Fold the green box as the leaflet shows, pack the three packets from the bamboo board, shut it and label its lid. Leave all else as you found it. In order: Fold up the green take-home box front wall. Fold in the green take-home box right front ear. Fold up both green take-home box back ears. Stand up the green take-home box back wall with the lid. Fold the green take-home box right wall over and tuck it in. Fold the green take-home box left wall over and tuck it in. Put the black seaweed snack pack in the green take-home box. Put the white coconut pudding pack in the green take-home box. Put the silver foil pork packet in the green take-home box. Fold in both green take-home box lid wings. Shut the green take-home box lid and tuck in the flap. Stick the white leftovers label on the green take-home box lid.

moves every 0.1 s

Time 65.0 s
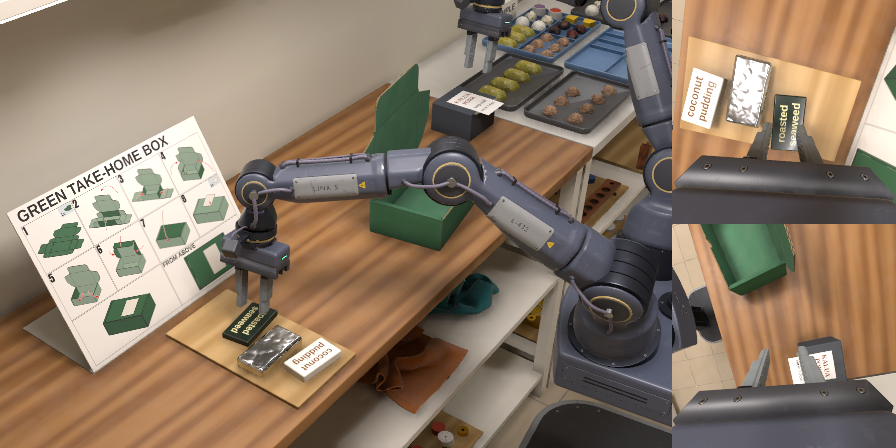C534 R576719717490598482431506572040e642667677 L458758559492599485413500549034e542691561

hold
hold
hold
hold
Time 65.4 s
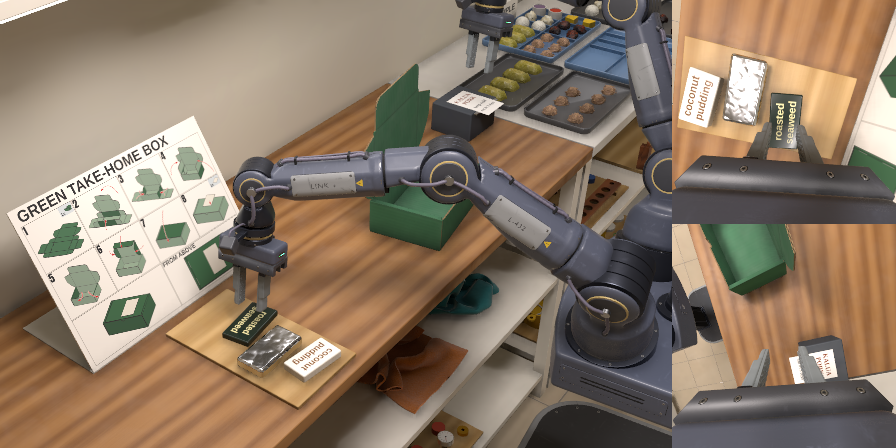C534 R577719717489598482431505572040e642667676 L458757560491598485413500550034e541691561

hold
L499501500500500500536
L498501501
L498501500
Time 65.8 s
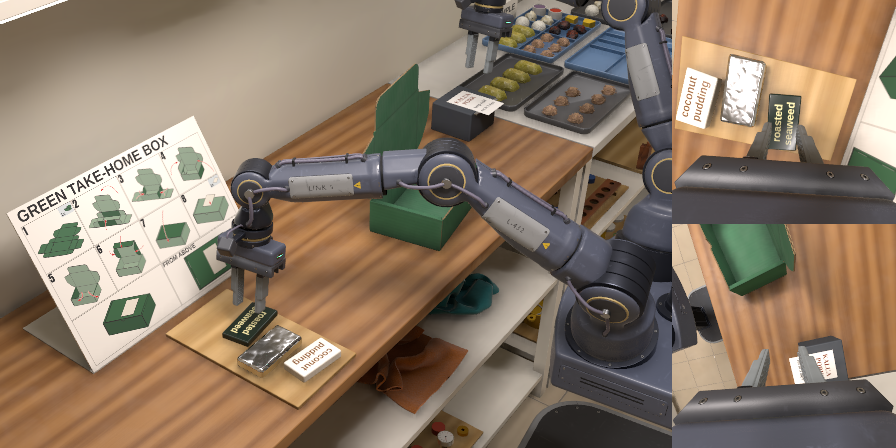C534 R577719717489598482431505572040e642667676 L457758560491599485413500549037e540692561

hold
hold
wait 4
L501499500
L501499501
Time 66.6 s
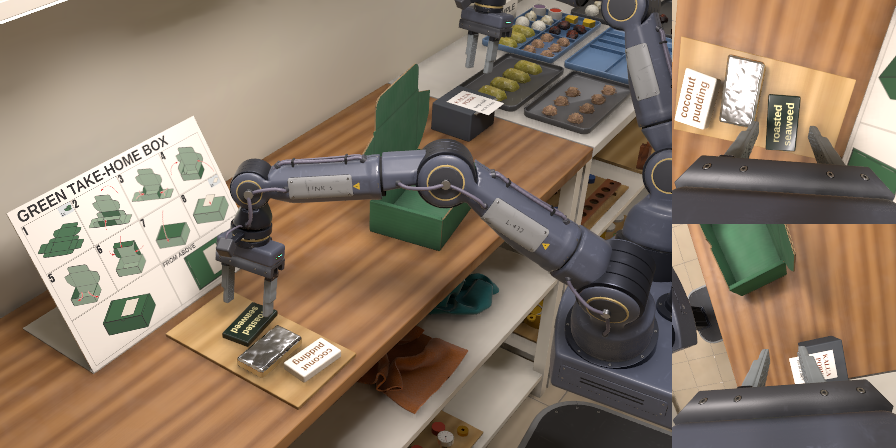C534 R577719717489598482431505572040e642667676 L457758560491599485413500549070e540692561

hold
hold
hold
L501510499500499500497
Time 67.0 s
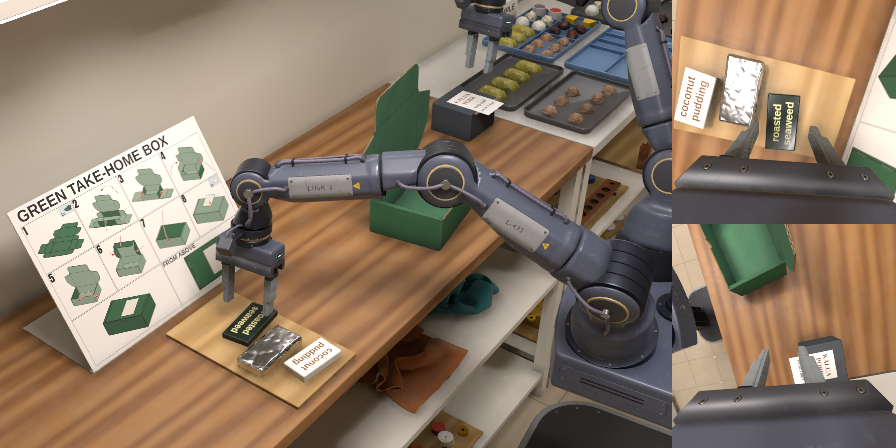C534 R577719717489598482431505572040e642667676 L457758560491598485413500549070e540692562

L501520498
L501525498
L501520498500500500497
L501512499
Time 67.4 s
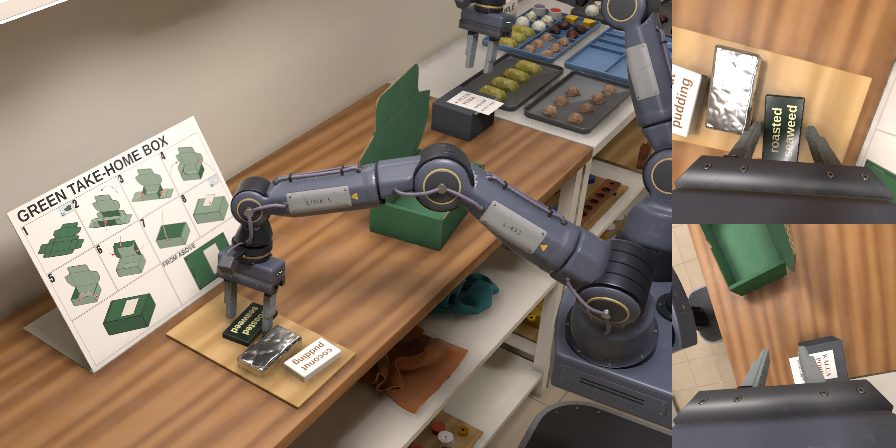C534 R577719717489598482431505572040e642667676 L457767559492599485413500549064e539694562

hold
hold
L501499499500500500497
hold
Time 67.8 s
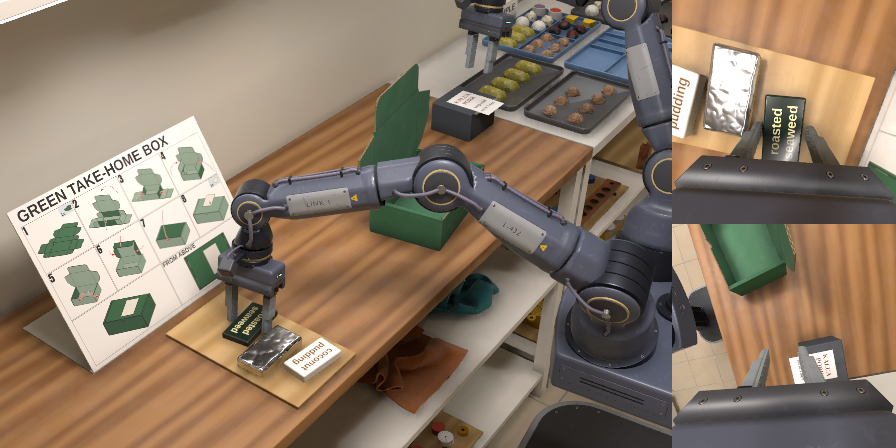C534 R577719717489598482431505572040e642667676 L457768559492599485413500549061e539695562

L501499499500500500497
hold
L501499500500500501497
hold
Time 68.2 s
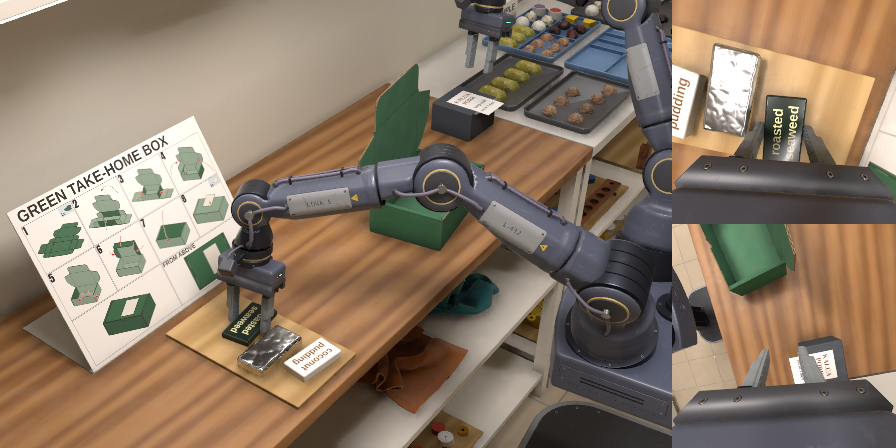C534 R577719717489598482431505572040e642667676 L457768559491598485413500549055e539694562

L501499500500500500497
hold
hold
hold
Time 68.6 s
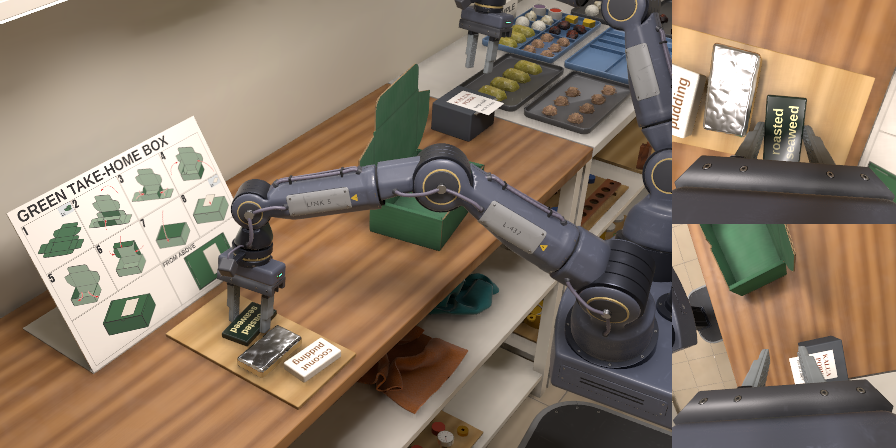C534 R577719717489598482431505572040e642667676 L457768559492598485413500549054e539695562

L503482501500501500500
L507465503500504500497
L521462512500515501500
L536475520500525500500
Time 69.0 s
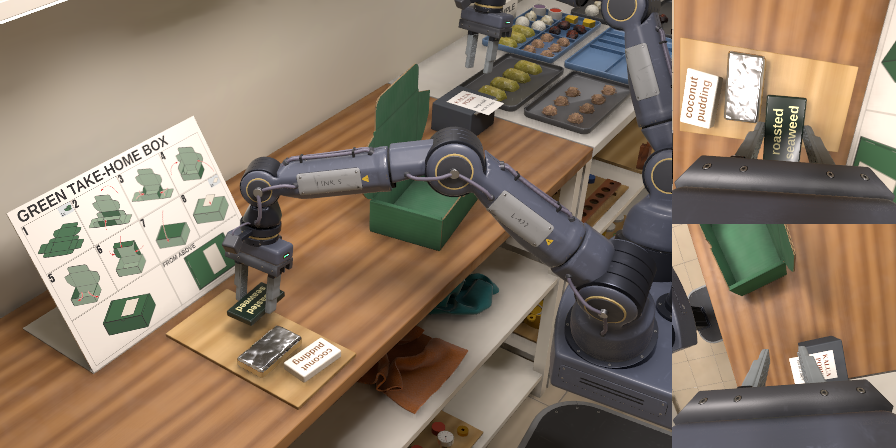C534 R577719717489598482431506572040e642667676 L463757563489598486420500560054e544687562

L544484526500531500500
L544489526500532500500
L544492527500532500500
L544492526500531499500
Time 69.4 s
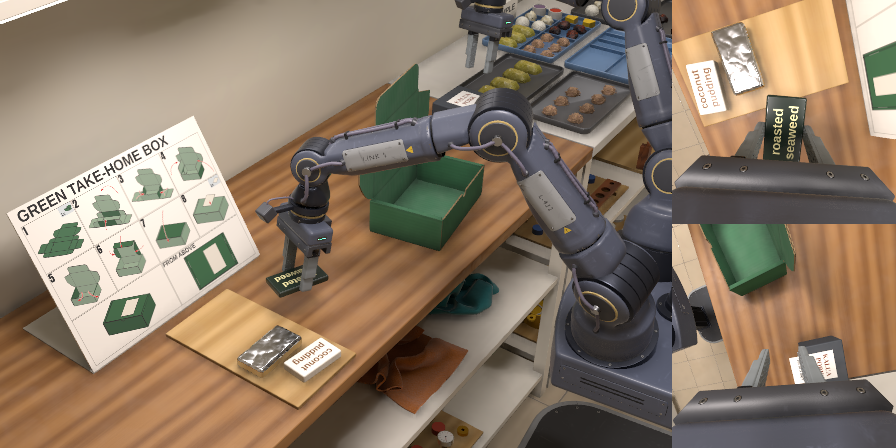C534 R577719717489598482431506572040e642667676 L480753573484598492455500589054e560670559

L545492527500531499500
L545492526500531499500
L545492526500531500500
L544492526500531500500
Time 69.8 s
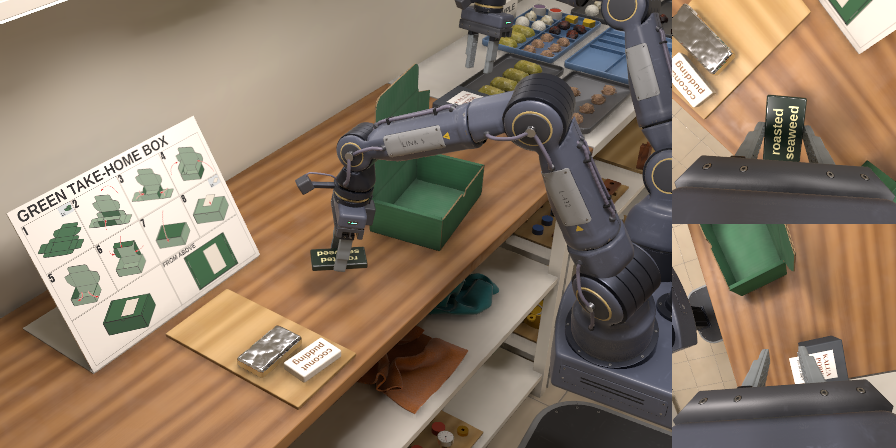C534 R577719717489598482431506572040e642667676 L499749584482598500498500600054e572661552

L544492527500531500500
L545492528500531499500
L546492536500528499500
L545494545500522499500
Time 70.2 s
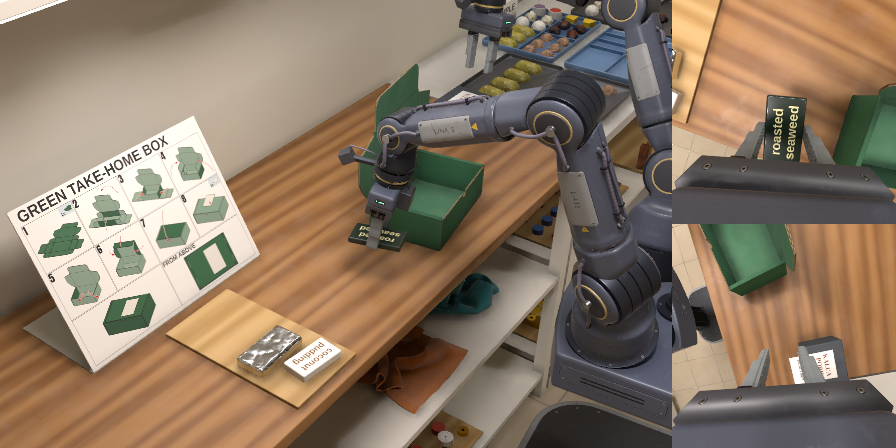C534 R577719717489598482431506572040e642667676 L517746598484598507539500592054e580657545

L539497555500513500500
L534500560
L530500562
L529500562
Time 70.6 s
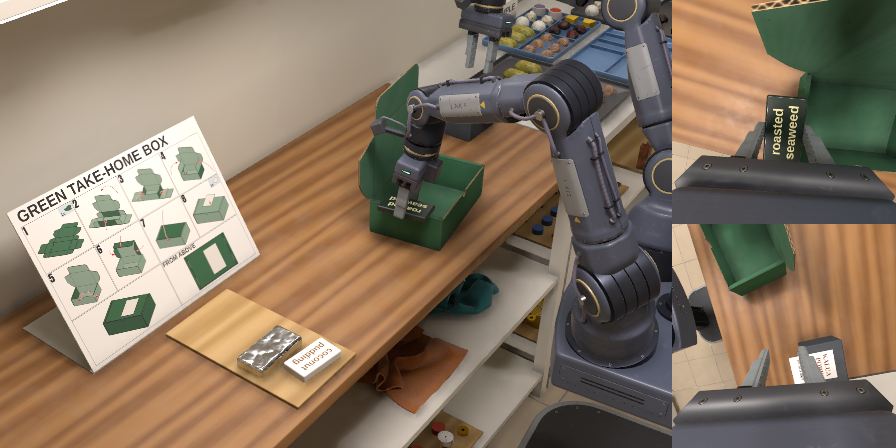C534 R577719717489598482431505572040e642667676 L532746622484598507546501589054e581657556

L530500563
L530500562
R501499499 L529500561
L526500556
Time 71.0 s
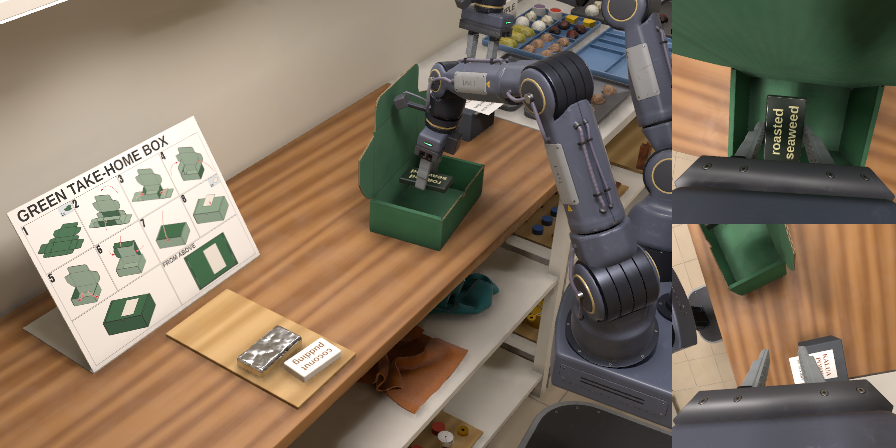C534 R577719717489598482431505572040e642667676 L544747648484598507546501589054e583661574

L522500546
L517500534
L509500518
hold
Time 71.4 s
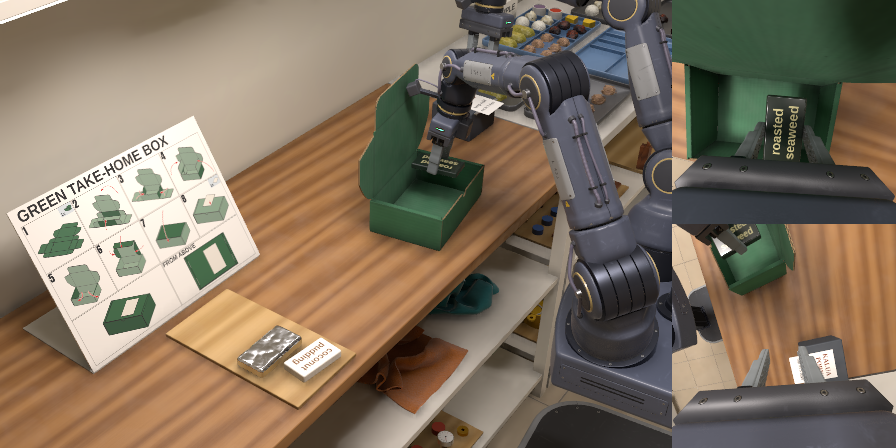C534 R577719718489598482431505572040e642667676 L550747660484598507546501589054e585666585

L500499499
hold
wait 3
L499499498
hold
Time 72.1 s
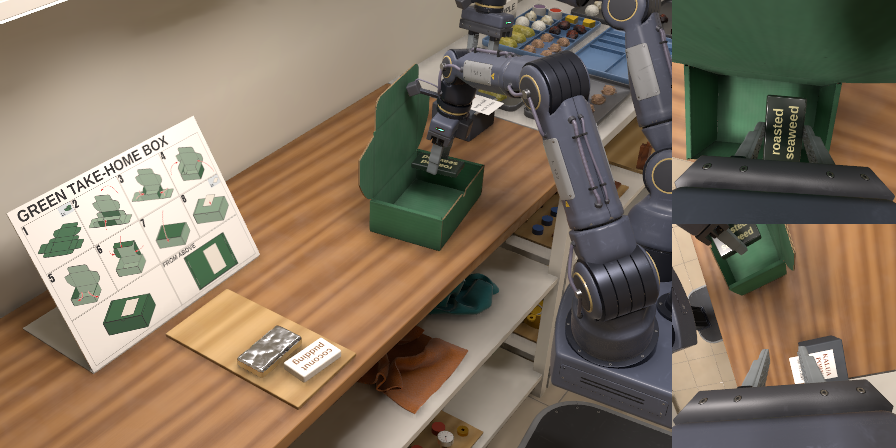C534 R577719718489598482431506572040e642667676 L550747660484598508546500589054e585666585

hold
hold
L499515499
L498530499500501500500
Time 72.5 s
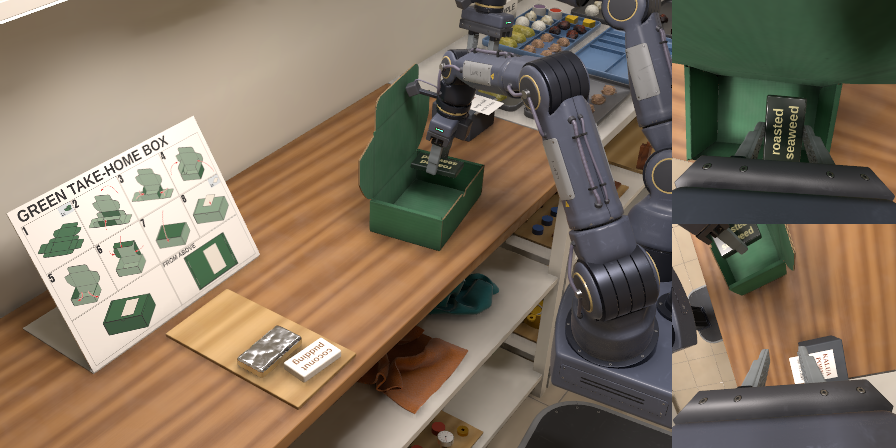C534 R577719717489598482431505572040e642667676 L549748660484598508546500589054e585666586

L497541499
L497540500501501500500
L497535500501501500500
L498527500500501500512
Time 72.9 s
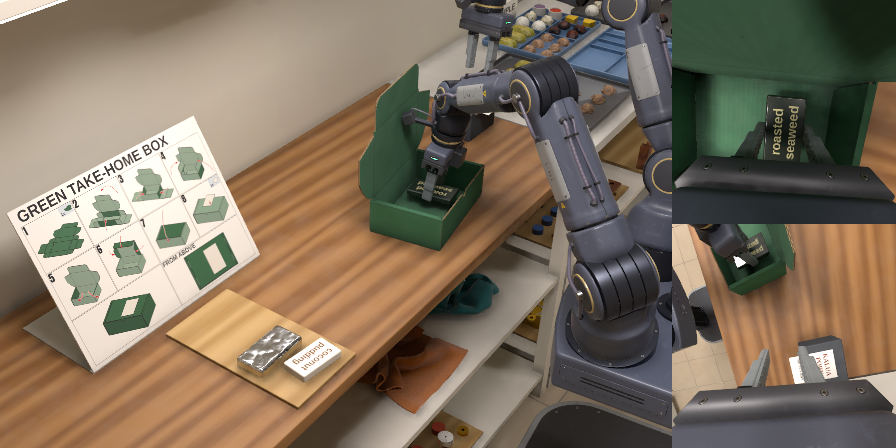C534 R577719718489598482431506572040e642667676 L548763661484598508547500588054e582670591

L499514500
hold
hold
hold
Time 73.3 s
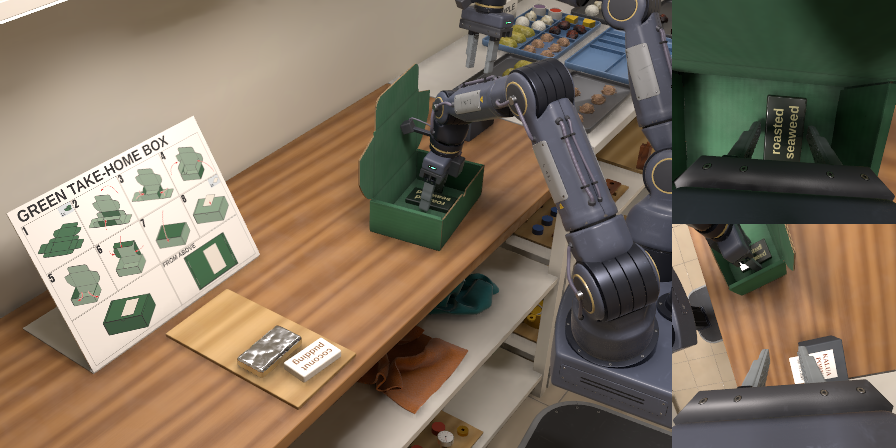C534 R577719717489598482431505572040e642667676 L548769661484598508547500588066e581672593

hold
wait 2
L502483498
L503465497500500500503
L502449492
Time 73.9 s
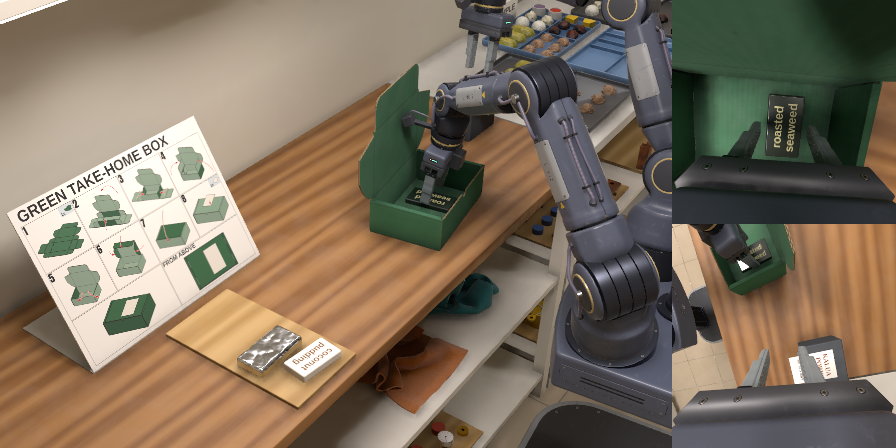C534 R577719718489598482431506572040e642667676 L548765661485598508547500588066e582669590

L498448484500500499509
L488462467499500498500
L478482450498500496517
L472495441498500496500
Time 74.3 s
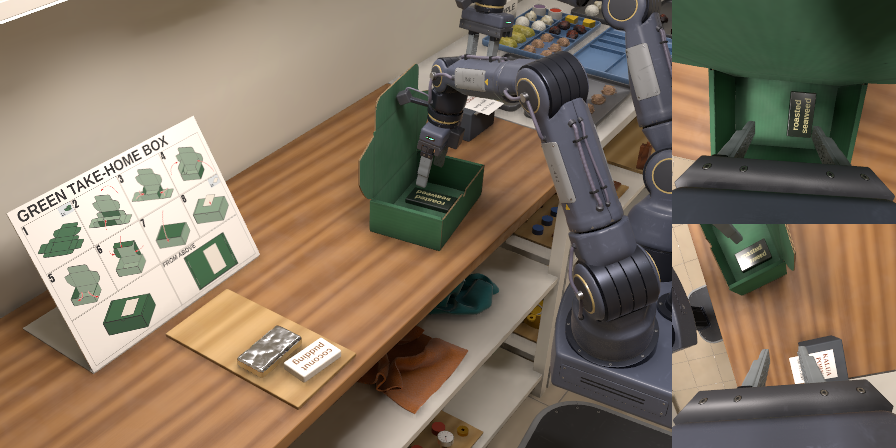C534 R577719717489598482431506572040e642667676 L544747649487599507547500588083e582663577

L470498439498500496507
L471499440498500496500
L471499440497500496508
L471499440497500496500
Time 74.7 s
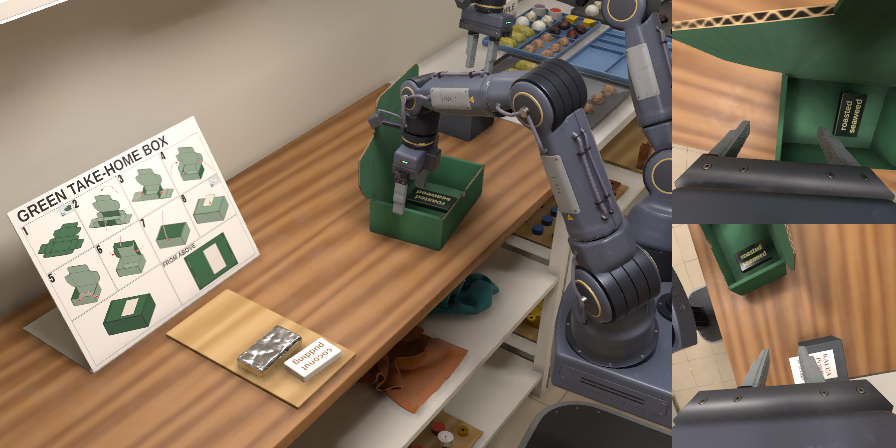C534 R577719717489598482431506572040e642667676 L531747625493600504548500588098e577660562

L472499441497500496507
L471500440498500496500
L472501441498500496500
L472503440498502497500
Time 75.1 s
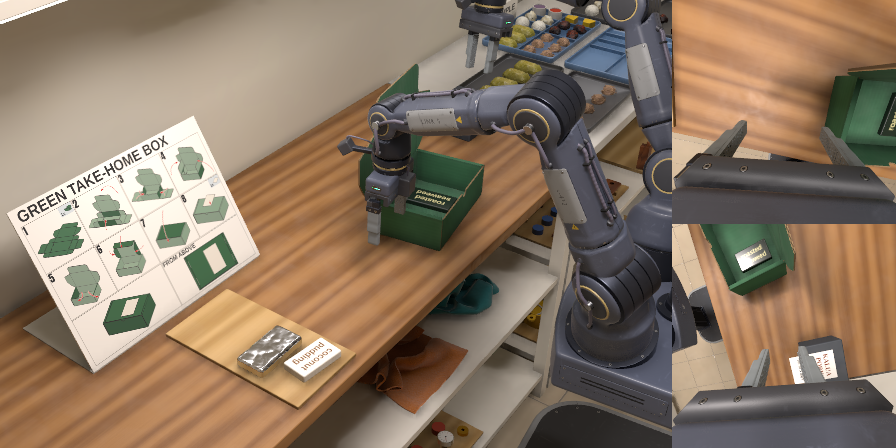C534 R577719717489598482431506572040e642667676 L519747600499600501548500588105e574660551

L472506443499505499500
L471509441500506500500
L472510443500507500500
L472511441499507500500
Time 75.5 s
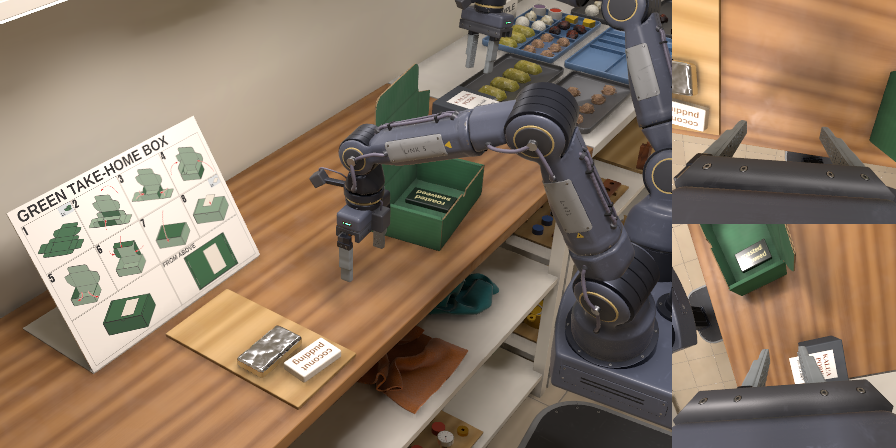C534 R577719717489598482431505572040e642667676 L508750580500600501553499585105e571661543

L472511441499508501500
L472511443500507501500
L472510443500507500500
L473510446500507500500
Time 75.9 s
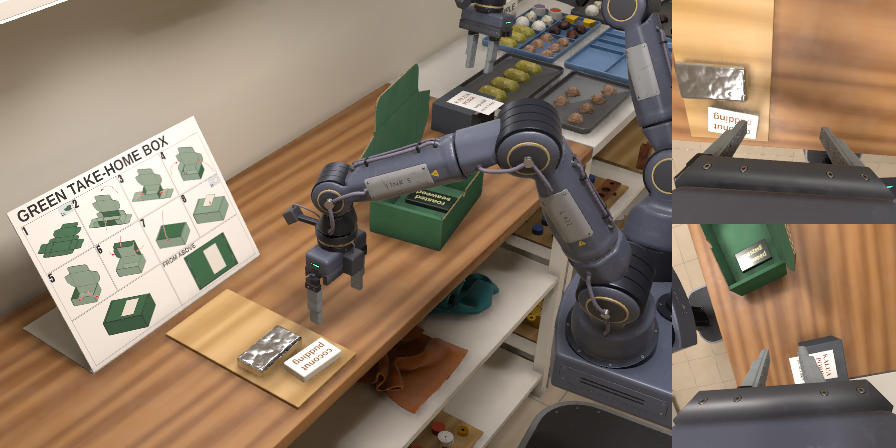C534 R577719717489598482431505572040e642667676 L494755554500600501563499578105e565665538

L475509449500507500500
L481507459500505501500
L486505468499504501500
L492503483
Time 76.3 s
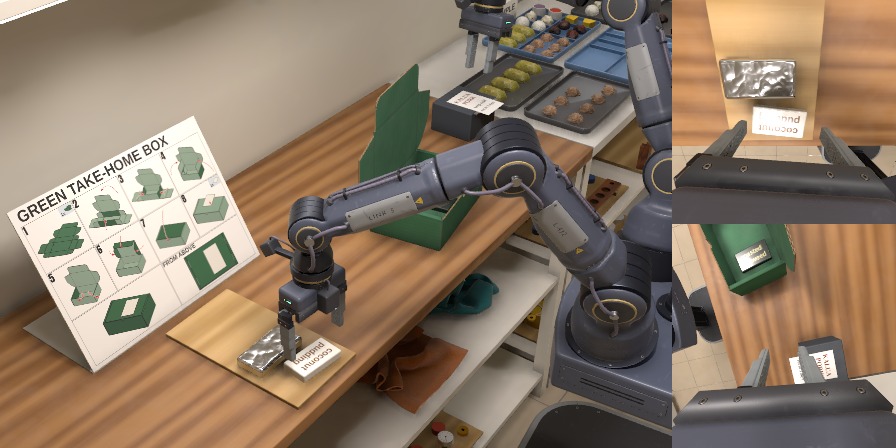C534 R577719717489598482431505572040e642667676 L486758536500600500569499572105e558670534

hold
L501499500
hold
hold
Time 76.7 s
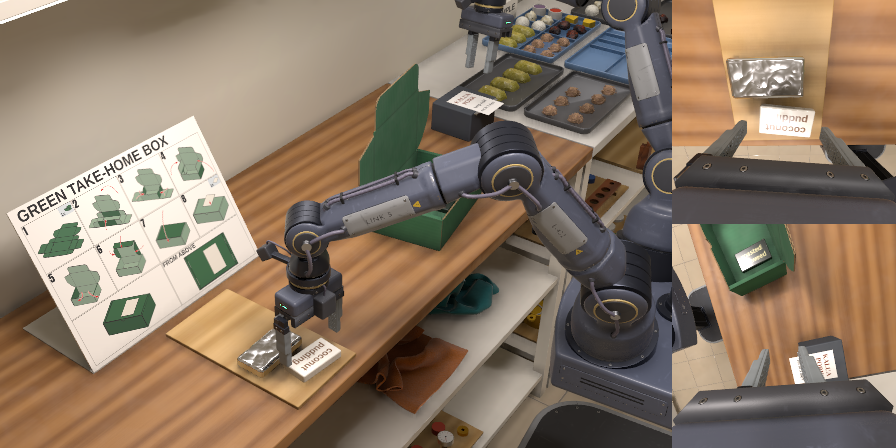C534 R577719717489598482431505572040e642667676 L485759535500600500569500572105e558671534

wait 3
L501499501
hold
L502499501
hold
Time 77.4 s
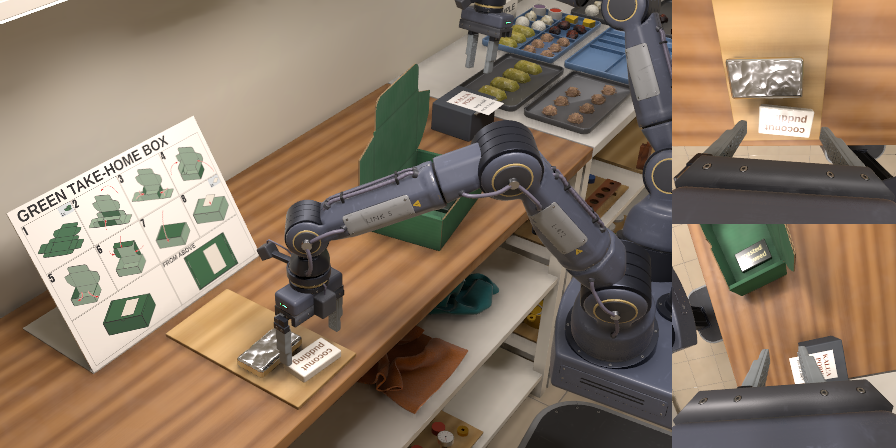C534 R577719717489598482431505572040e642667676 L485759535500600500569500572105e558671534

L501499500
L500501500500500500497
L501510500500501500500e495503504
L502519500e493505504
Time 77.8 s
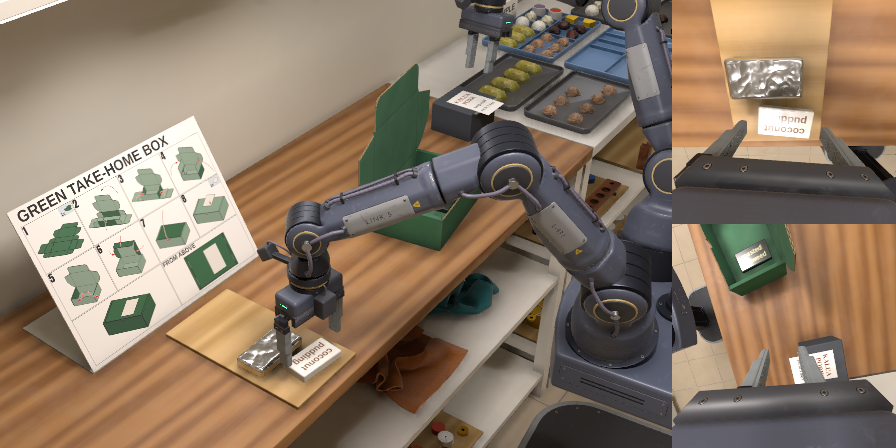C534 R577719717489598482431505572040e642667676 L485760535500600500570500572105e557671534

L502523501500501500500e492506503
L502521500500501500497e493507501
L501512500e495504501
L501504500e498502501
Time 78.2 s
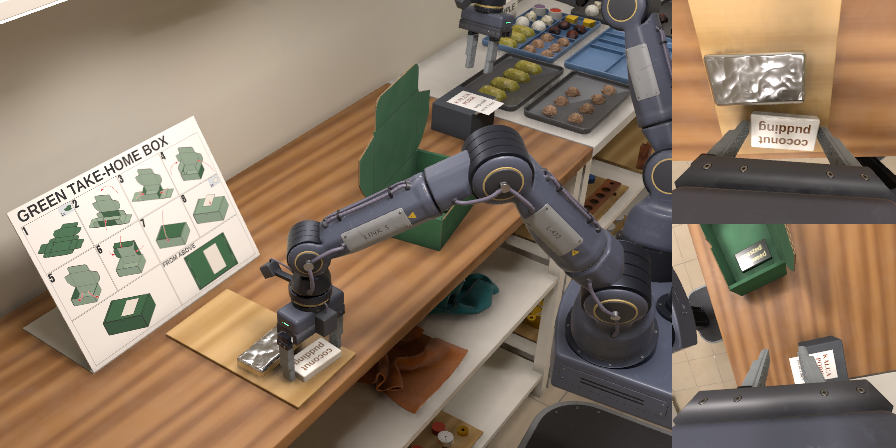C534 R577719717489598482431506572040e642667676 L485769535500600500571500571099e555673535

hold
L501499500500500500497
hold
L501499500500500500497
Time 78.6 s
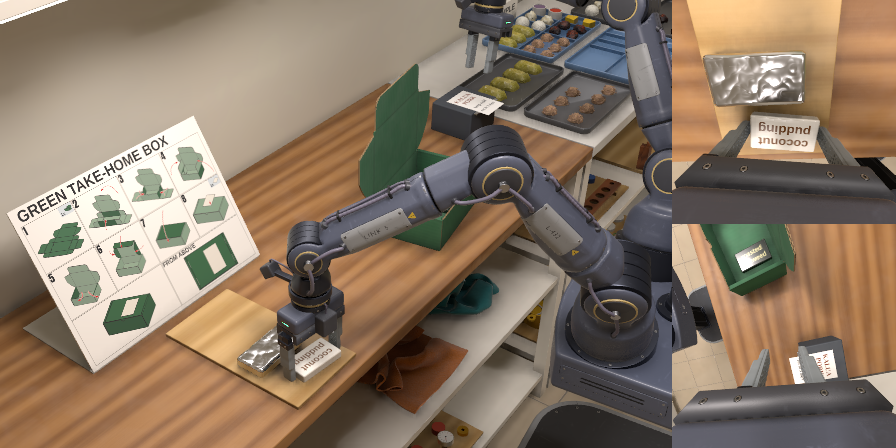C534 R577719717489598482431505572040e642667676 L485769536500600500571500571096e555673535

hold
L501499500500500501497
hold
L501499500500500500497
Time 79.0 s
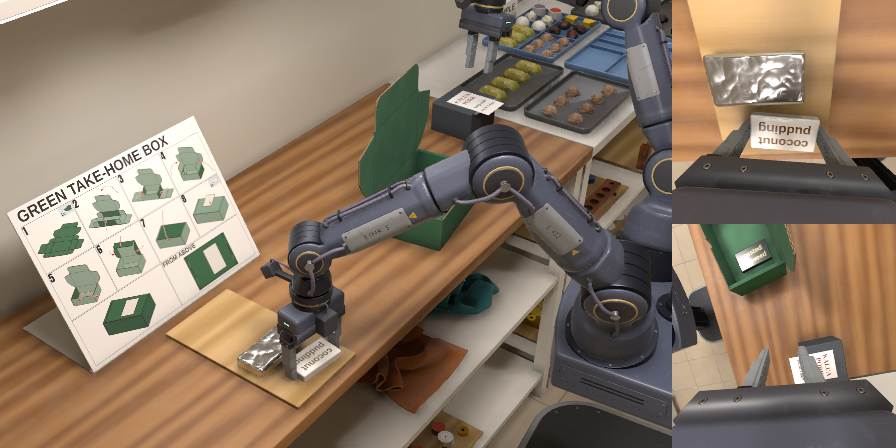C534 R577719717489598482431505572040e642667676 L485769536500600500571500571090e555673535

hold
hold
L501499500501500500497
hold
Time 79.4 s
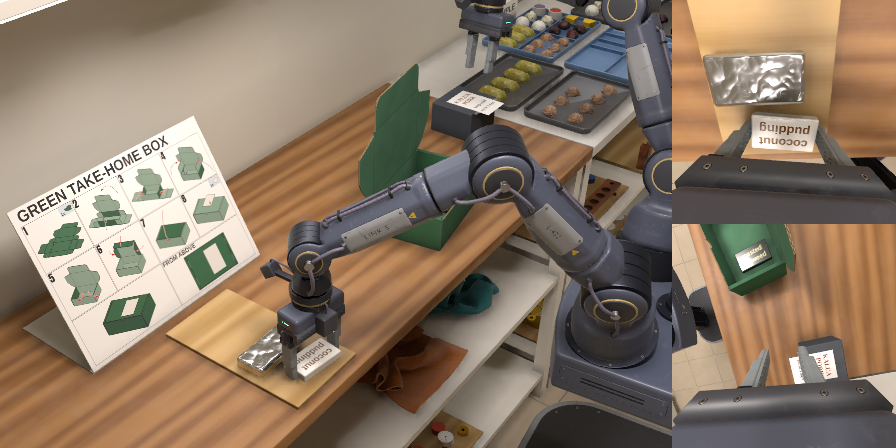C534 R577719717489598482431505572040e642667676 L485768536500600500571500571087e555673535

hold
L501484501
L503469505
L512464522500497500497
